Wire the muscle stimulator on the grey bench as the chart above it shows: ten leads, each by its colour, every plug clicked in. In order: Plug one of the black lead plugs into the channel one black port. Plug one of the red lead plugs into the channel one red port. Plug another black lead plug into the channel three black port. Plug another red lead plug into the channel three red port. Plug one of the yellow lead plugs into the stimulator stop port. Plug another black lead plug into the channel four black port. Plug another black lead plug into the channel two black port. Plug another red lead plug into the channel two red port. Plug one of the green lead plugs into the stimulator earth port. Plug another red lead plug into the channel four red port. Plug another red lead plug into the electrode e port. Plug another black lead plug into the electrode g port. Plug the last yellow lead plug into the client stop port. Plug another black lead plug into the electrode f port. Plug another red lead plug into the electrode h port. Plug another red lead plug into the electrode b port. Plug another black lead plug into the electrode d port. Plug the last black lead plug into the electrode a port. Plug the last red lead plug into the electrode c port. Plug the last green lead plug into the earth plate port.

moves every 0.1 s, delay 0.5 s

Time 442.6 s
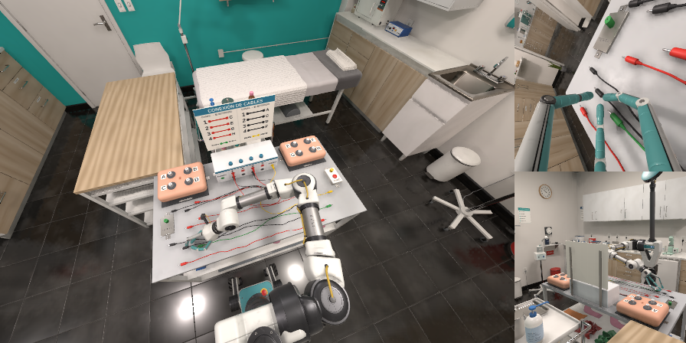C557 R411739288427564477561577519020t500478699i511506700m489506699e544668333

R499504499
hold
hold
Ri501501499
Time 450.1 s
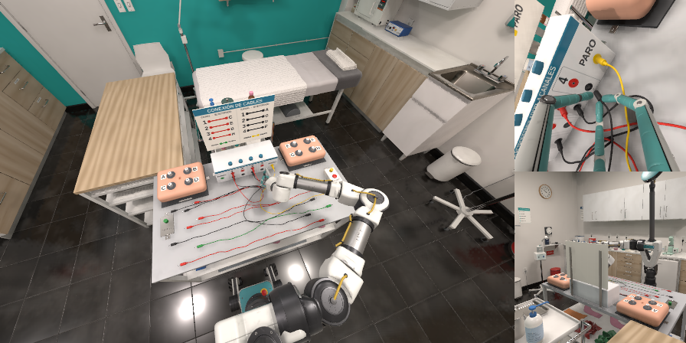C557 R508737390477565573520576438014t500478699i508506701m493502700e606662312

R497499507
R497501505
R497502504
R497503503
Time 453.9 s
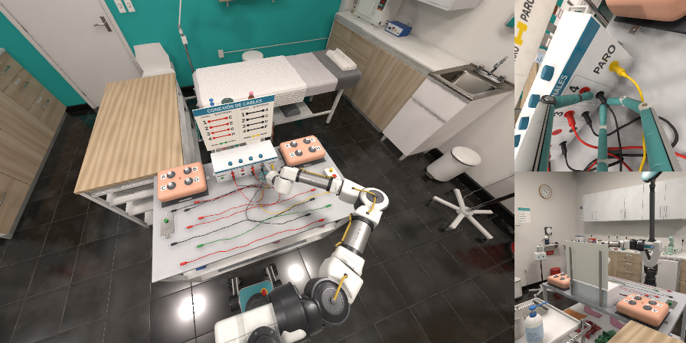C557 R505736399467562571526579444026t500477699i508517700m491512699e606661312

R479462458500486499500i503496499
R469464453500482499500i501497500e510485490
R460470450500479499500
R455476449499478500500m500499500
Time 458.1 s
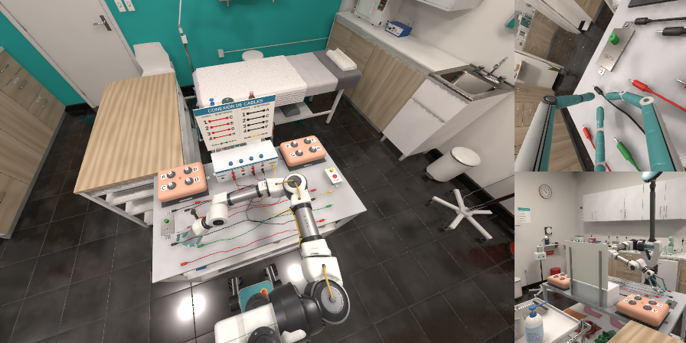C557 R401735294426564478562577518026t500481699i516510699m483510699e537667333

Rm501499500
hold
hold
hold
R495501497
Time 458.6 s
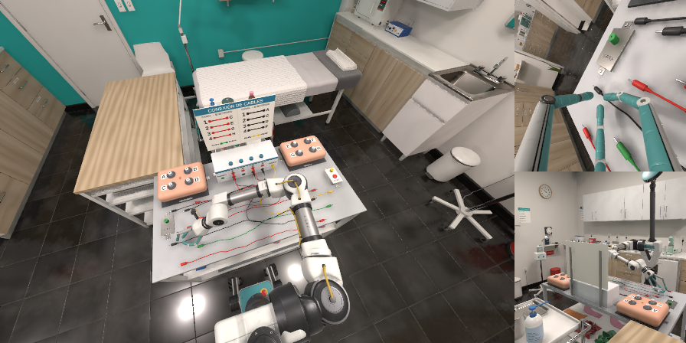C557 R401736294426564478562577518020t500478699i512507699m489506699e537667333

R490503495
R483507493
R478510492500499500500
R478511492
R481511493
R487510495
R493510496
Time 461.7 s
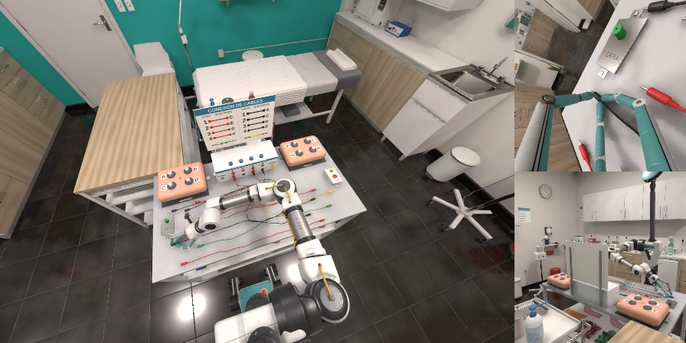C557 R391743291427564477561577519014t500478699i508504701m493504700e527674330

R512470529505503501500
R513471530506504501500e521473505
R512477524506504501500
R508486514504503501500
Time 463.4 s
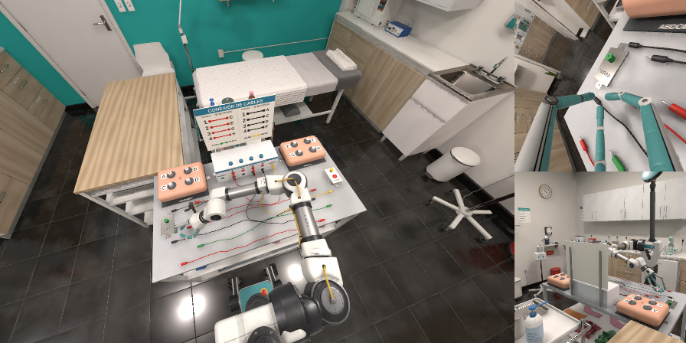C557 R398732301425564483561576521025t500481700i516510700m484509700e537665333

hold
hold
hold
Rt500497500i496497500m504497500
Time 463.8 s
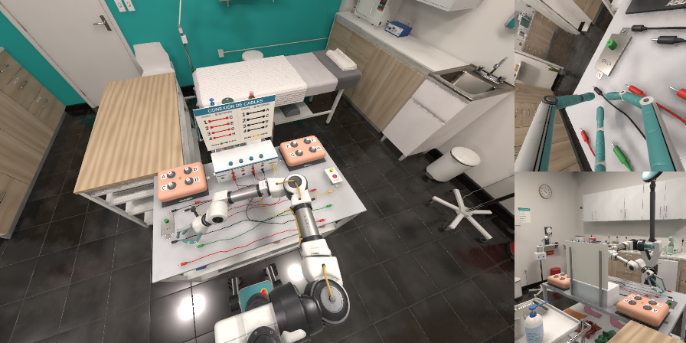C557 R400735297426564479561577519026t500481699i517510699m483510700e538669333

hold
Rm504497500
Ri498499500m502499500
hold
hold
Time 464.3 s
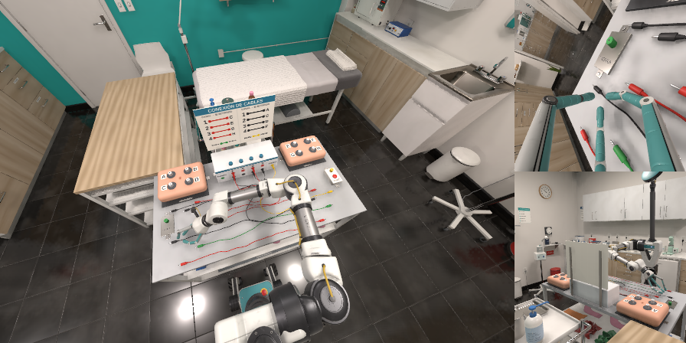C557 R400736297427564478561577519025t500480699i516509699m484509700e538669333

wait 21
R495501498500499500500
R490503496
R482507494
R477509492
R477510492
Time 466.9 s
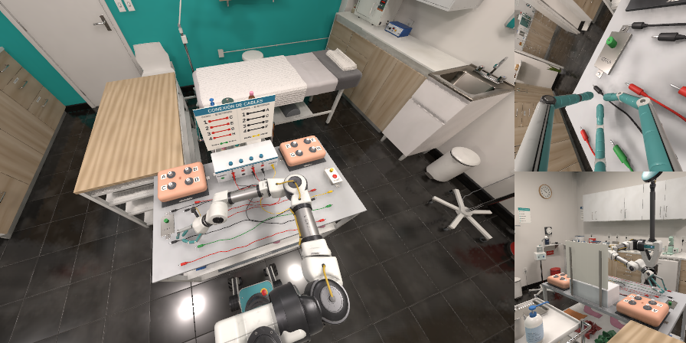C557 R400736297427564478561577519020t500478699i512507699m488507700e538669333

R480511493
R486511495500500500500
R492510496
R496508498
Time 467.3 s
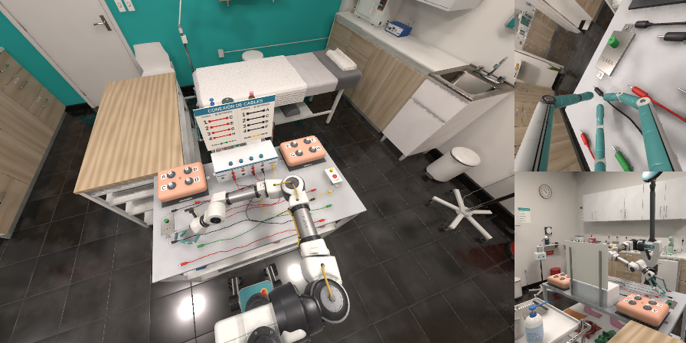C557 R396738295427564477561577519020t500478699i512507699m488507700e533671332

R498506499
hold
hold
R500500498
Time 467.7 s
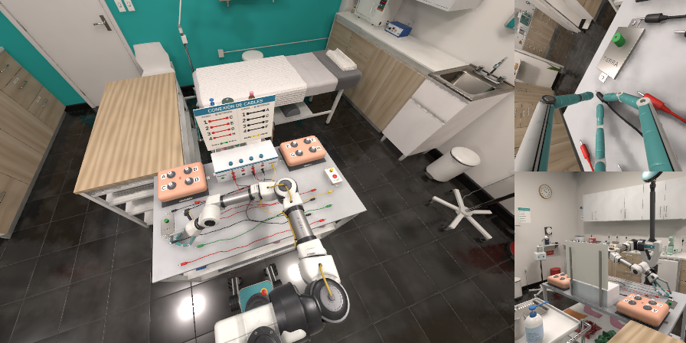C557 R391741294427564477561577519020t500478699i512507699m488507700e528674331

hold
hold
Ri499500500m500501500
Ri497499501m503499501
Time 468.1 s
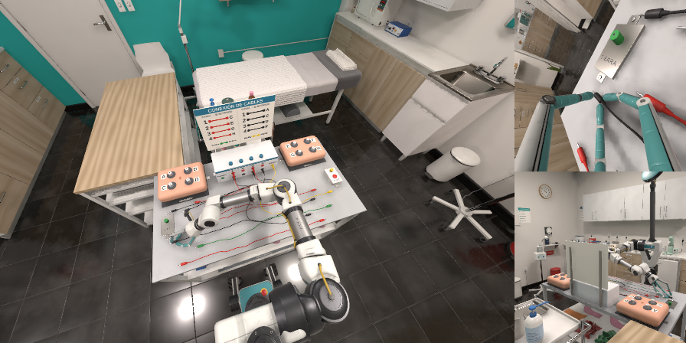C557 R390743294427564477561577519020t500478699i512507699m488506700e528676330

Ri496500501
Ri496499501m504500501
Ri496498500m505499500
Ri495498499m506499499
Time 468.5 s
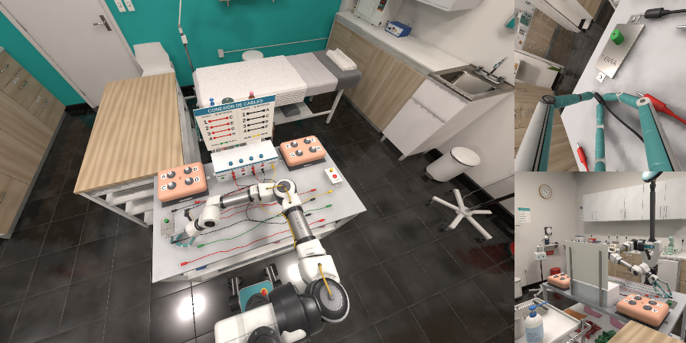C557 R390743294427564477561577519020t500478699i512506699m489506700e528676330

Ri493497498m508498498
Ri492497497m508498497
Ri492498497
Ri491499497
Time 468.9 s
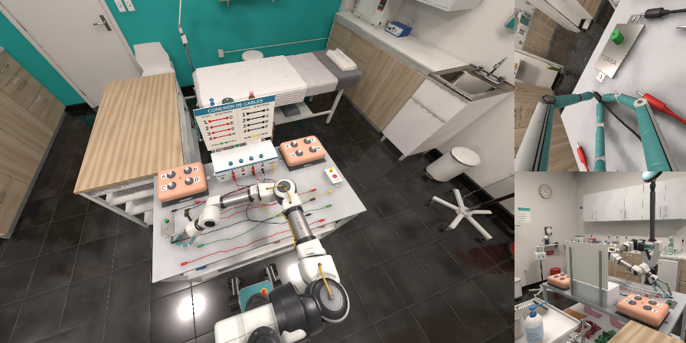C557 R391743294427564477561577519016t500478699i509505701m491505701e528676330

Ri491500497m508499497
Ri490501497m509500497
hold
hold
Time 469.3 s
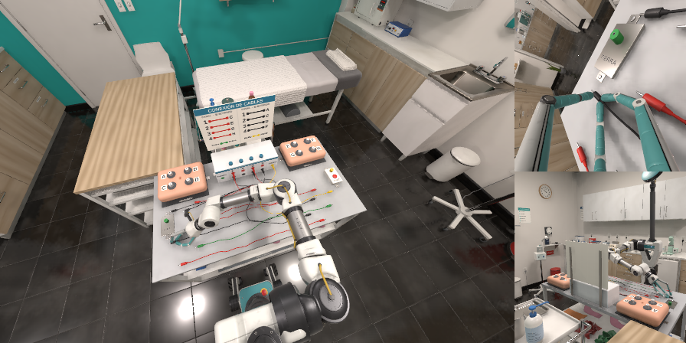C557 R391743294427564477561577519014t500478699i508503701m492504701e528676330

hold
R499498499
R500495500
R501489505
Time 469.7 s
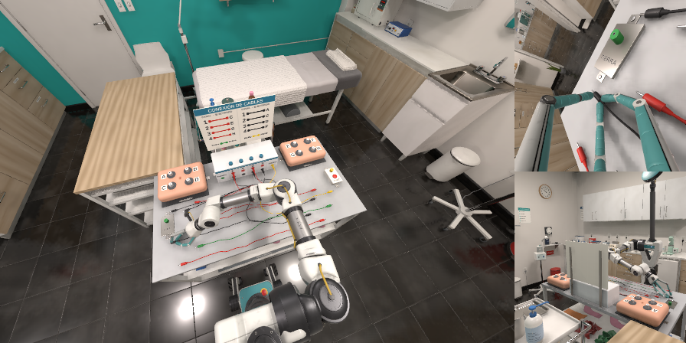C557 R391743294427564477561577519014t500478699i507505700m492504701e528676330

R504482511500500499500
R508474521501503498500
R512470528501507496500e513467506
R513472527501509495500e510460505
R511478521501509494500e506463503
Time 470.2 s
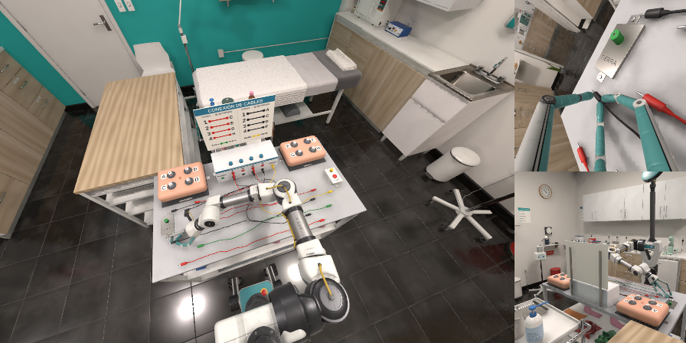C557 R391743294427564477561577519014t500478699i507505700m492505701e528675331

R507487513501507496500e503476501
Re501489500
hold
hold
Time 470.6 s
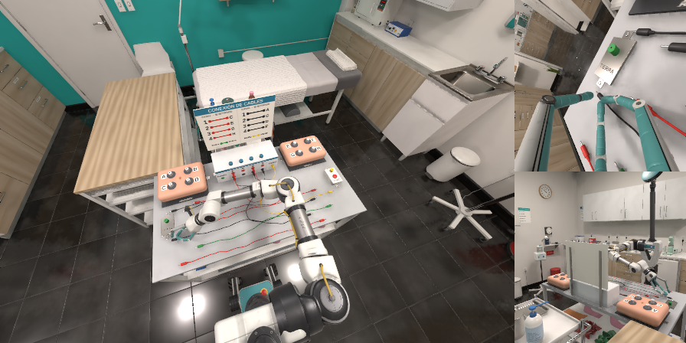C557 R393735301427566481564575517011t500478699i504505700m495505700e532666332

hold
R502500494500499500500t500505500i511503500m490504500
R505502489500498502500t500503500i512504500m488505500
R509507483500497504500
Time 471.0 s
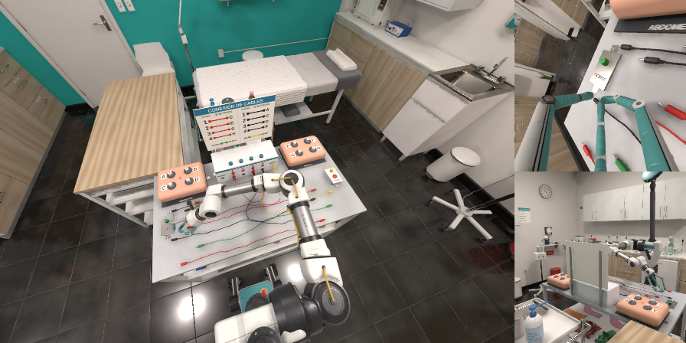C557 R396731306429569486568572513011t500478699i504505700m495505700e532659332

R512512480499497505500i505502500
R511513481499497504500
R508511486499498503500
R504507491
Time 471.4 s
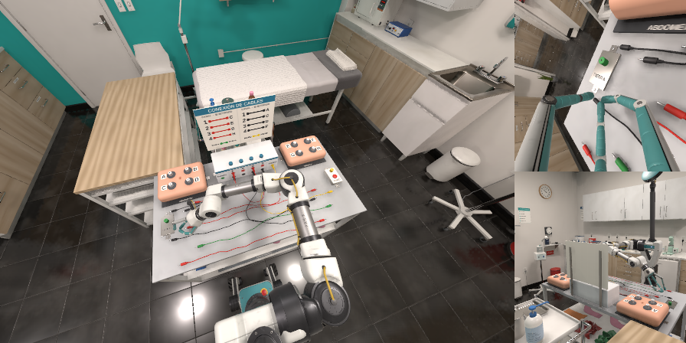C557 R397731305429569486568572513019t500481699i512507699m488507699e533660332

hold
R500501497
hold
hold
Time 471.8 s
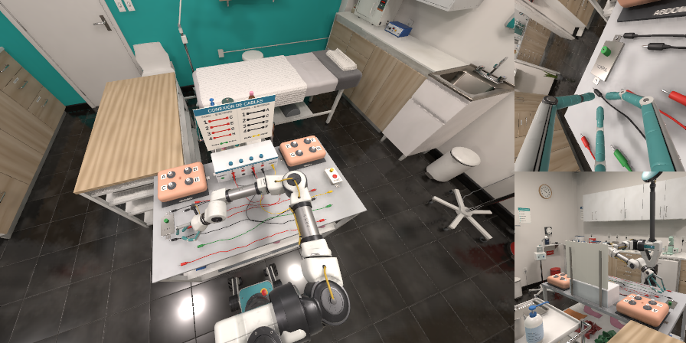C557 R400735300426565483564576514026t500481699i517509699m483510700e536663333

hold
Rt500497500i496498500m504498500
hold
Ri496498500m504498500
Ri497499500m503499500
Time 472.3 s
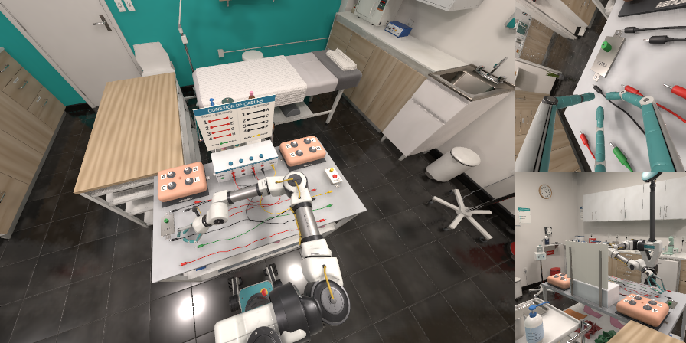C557 R400736299426565483563576514026t500481699i517509699m483510700e537664333

Rm502499500
hold
hold
hold
hold
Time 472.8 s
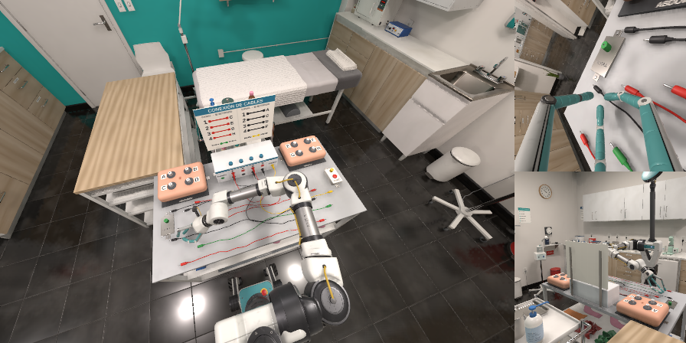C557 R400736299426565483563576514021t500478699i512507699m488507700e537664333

R495501497
R490503496
R482507495500499500500
R476509494
R476511494
R479511494
R486511496
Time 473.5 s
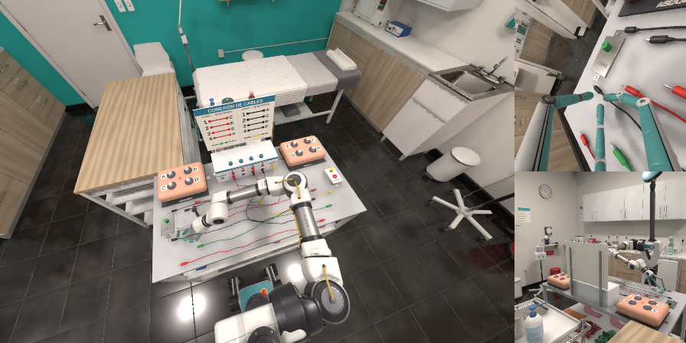C557 R399736298426565483563576514020t500478699i511507699m489507700e536665333

R492510497
R496508498
R498506498
hold
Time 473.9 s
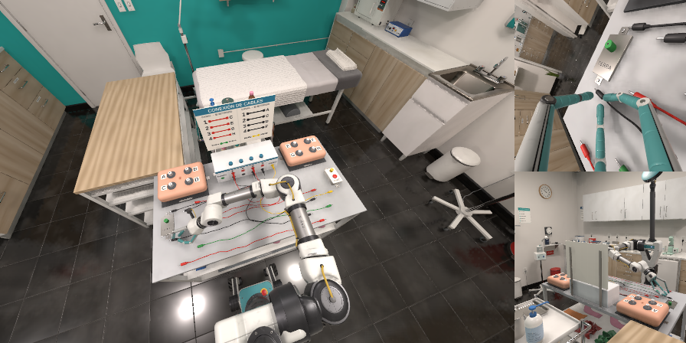C557 R392740297426565482563576515019t500478699i511507699m489507700e529669331

hold
hold
Ri501500500
Ri501500501
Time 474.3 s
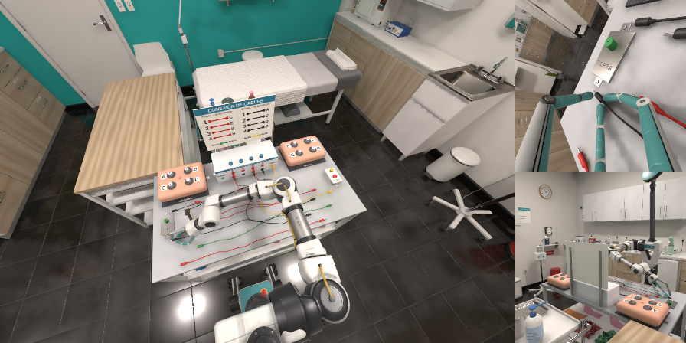C557 R390743296426565482563576515019t500478699i511507699m489507700e527671331

Rm499500500
Ri497498501m503498500
Rm503498501
Ri497499501
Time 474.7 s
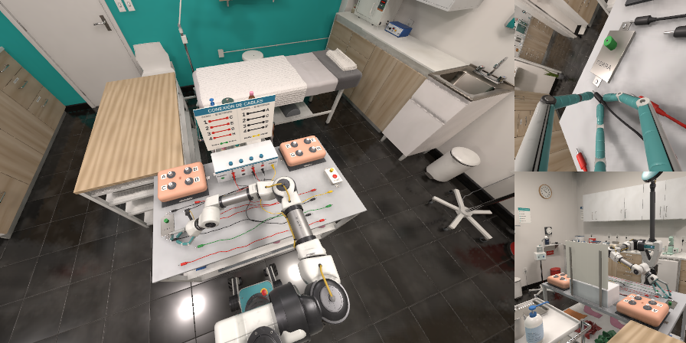C557 R390743296426565482563576515019t500478699i511506699m489506699e527671331

Ri495499500m505498500
Ri493499499m506498499
Ri491498497m508497497
Ri492499497m508498497
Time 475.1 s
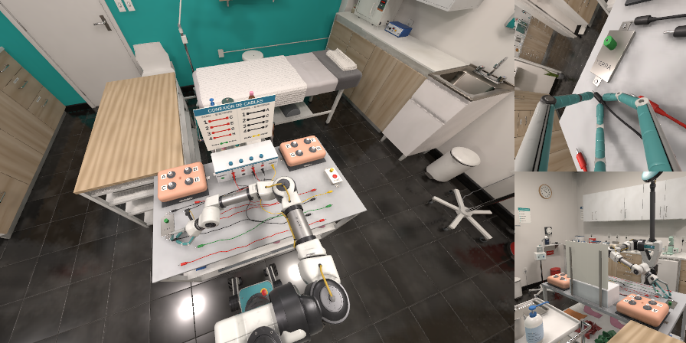C557 R390743296426565482563576515016t500478699i510505700m491505700e527671331

Rm508499497
Ri492500497m509500497
Ri491500497m510501497
hold
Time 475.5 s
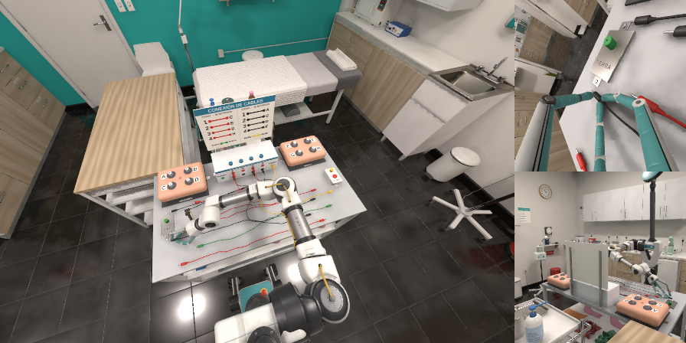C557 R390743296426565482563576515014t500478699i508504701m492504701e527671331

hold
R499498499
R500495500
R501489504
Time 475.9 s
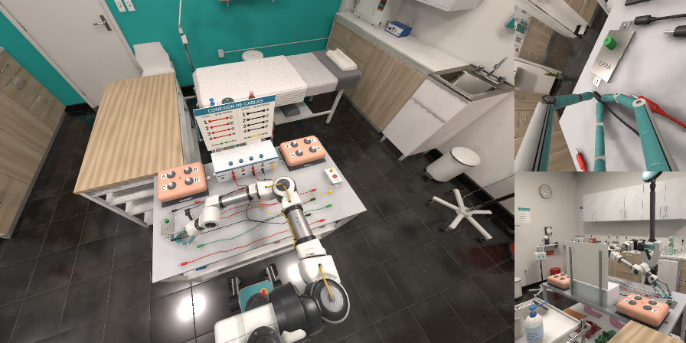C557 R390743296426565482563576515014t500478699i508504701m493504700e527671331

R504483510
R508475520501503498500
R512470527501506496500
R513471527501509495500e511463503
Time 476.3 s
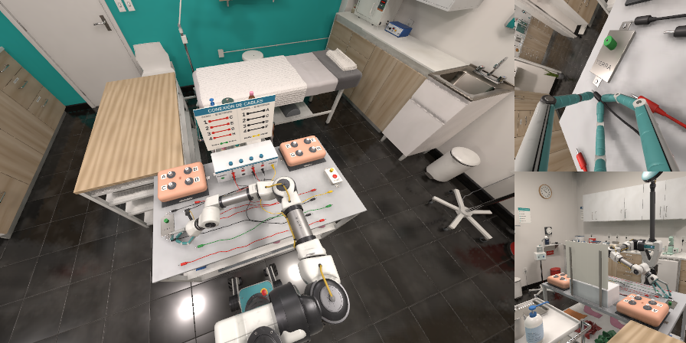C557 R390743297426565482563576515014t500478699i508505701m493505700e527671331

R512477520501509495500
R508486512501506496500
hold
hold
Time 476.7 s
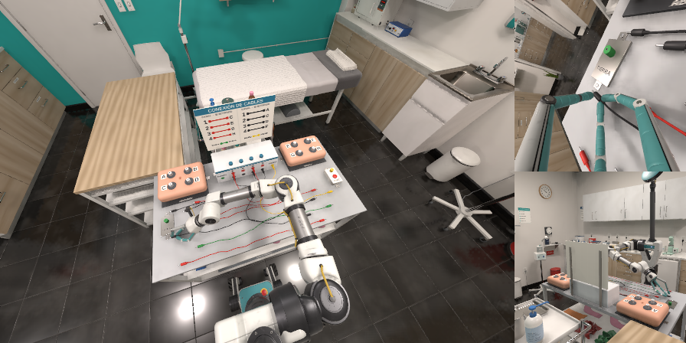C557 R392736302426566484564575514014t500478699i508505701m493505700e530666332

hold
hold
hold
R503496503500503498500
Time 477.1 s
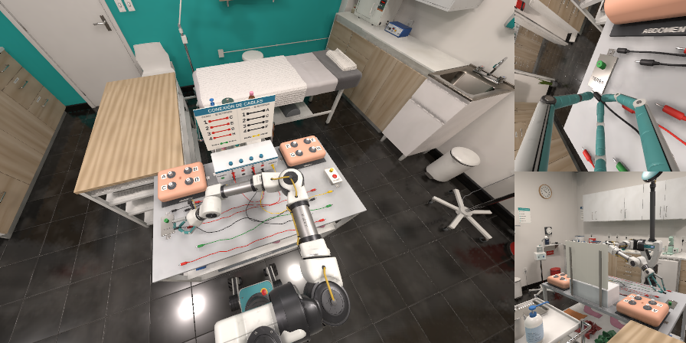C557 R396731309428569490569572509014t500478699i508505701m493505700e532657332

R507492508500506497500
R516485516501511494500
R524480524501515492500
R532476530500519490500
R537475535499522489500
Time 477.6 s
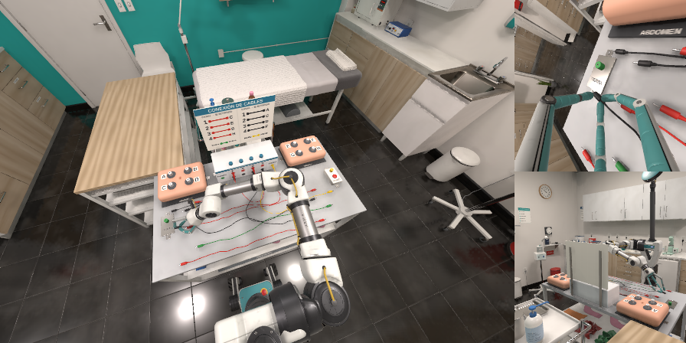C557 R396731309429570491569572509014t500478699i508505701m493505700e532656332

R542476537499524489500
R545478538498524490500
R547481538498525492500
R550483539498525494500e530470491
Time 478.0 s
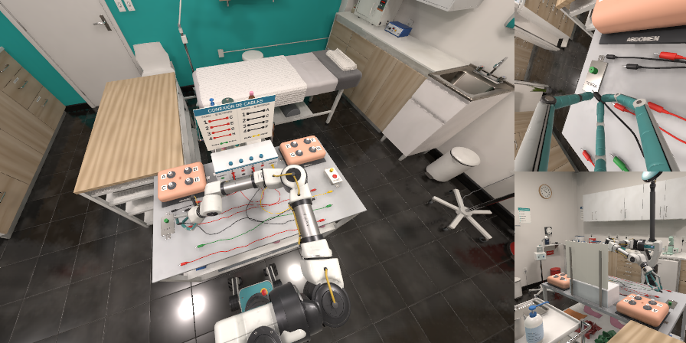C557 R402727316433574500574567500014t500478699i508505701m493505700e535644331

R552487539499526496500
R553489538500526498500
R554493538501526500500
R554496538503526502500
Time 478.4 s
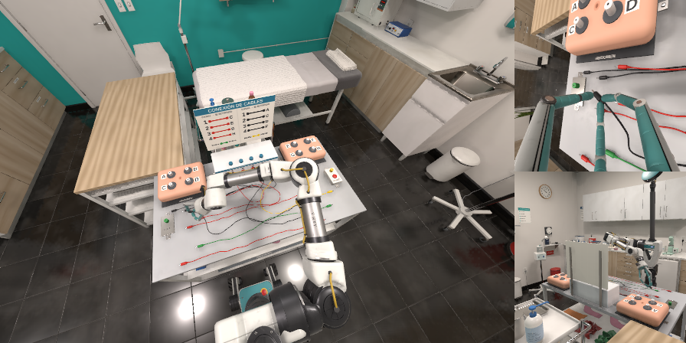C557 R416720329443581515578558479014t500478699i508505701m493505700e543632329

R553500537504525503500e532491492
R552504535506525505500e530492492
R551508534507525505500
R549512533509524506500
